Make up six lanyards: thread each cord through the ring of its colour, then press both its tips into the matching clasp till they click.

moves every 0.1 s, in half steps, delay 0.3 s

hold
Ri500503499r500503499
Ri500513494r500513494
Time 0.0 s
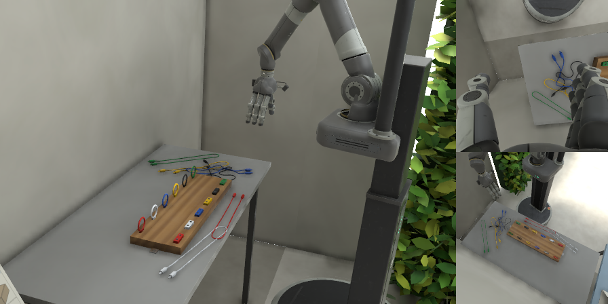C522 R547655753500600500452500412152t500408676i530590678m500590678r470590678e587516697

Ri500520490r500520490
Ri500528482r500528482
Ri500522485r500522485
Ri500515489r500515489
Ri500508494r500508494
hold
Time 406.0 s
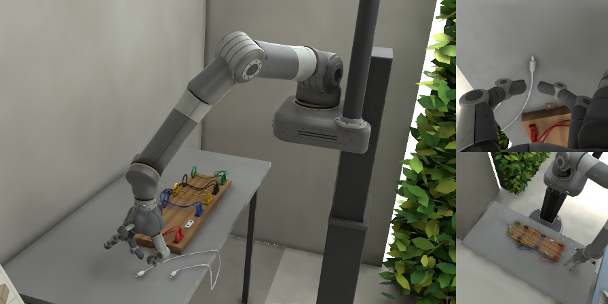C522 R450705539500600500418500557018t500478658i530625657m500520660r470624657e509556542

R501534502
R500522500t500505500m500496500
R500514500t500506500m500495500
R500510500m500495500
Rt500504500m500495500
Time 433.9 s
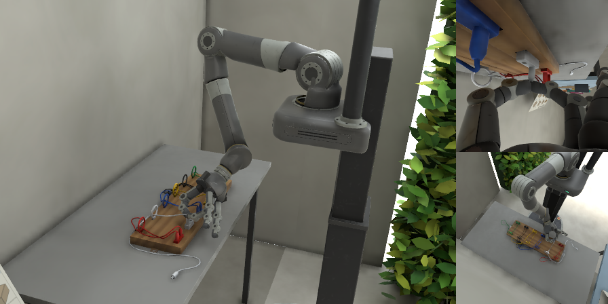C522 R476697592442561447567500426000t500488659i530616664m500506660r470616664e492566663

R500510498t500495499i500508494m500507499r500508494
R500508500t500491500i500512490m500512500r500513491
Rt500491500i500510492m500512500r500509493
Rt500493500i500506495r500506495
Rt500497499m500504500
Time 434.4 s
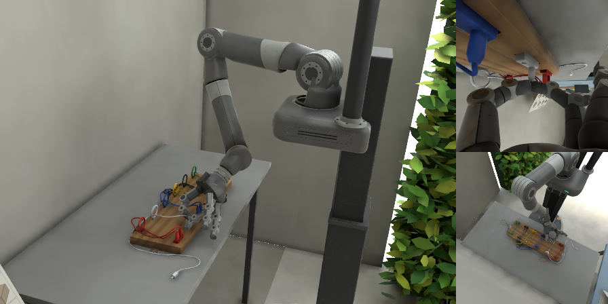C522 R476699592442561447567500426000t500487658i530614665m500508660r470614665e492567663

R503494503m500501500
R505488505
R507482506
R509480506
R504486499505500495500
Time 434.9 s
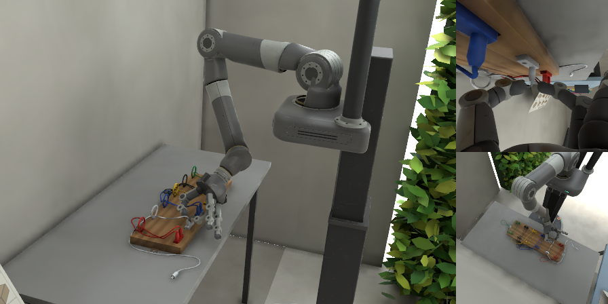C522 R476699592442561447567500426018t500478658i530625657m500520660r470624657e492567663

R501494488511500488500
R496498472519502480500
R495500460525504471500
R498500456529508466500e471420372
R498502456529510466500e482426368
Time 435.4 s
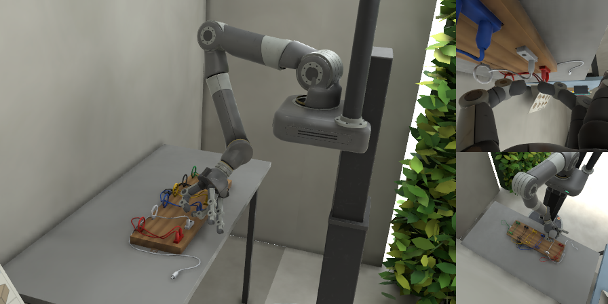C522 R478695592444566449567500426018t500478657i530625657m500520660r470624657e491560660

R499502461526518467500
R498502465522530468500
R498502465517542471500
R499504471514552475500
R497504477512556476500
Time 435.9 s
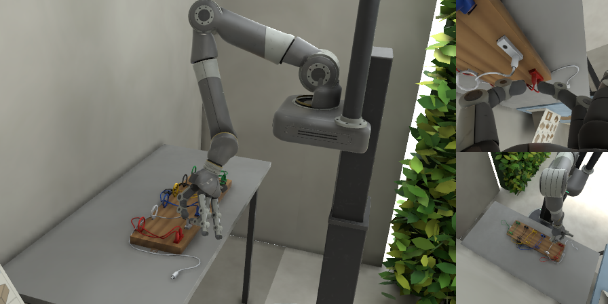C522 R477696583462587469562500421018t500478657i530625657m500520660r470624657e484541627

R497504479507558477500
R497502479503558478500
R499504479501556478500
R499504479501556480500
R497502479498556483500
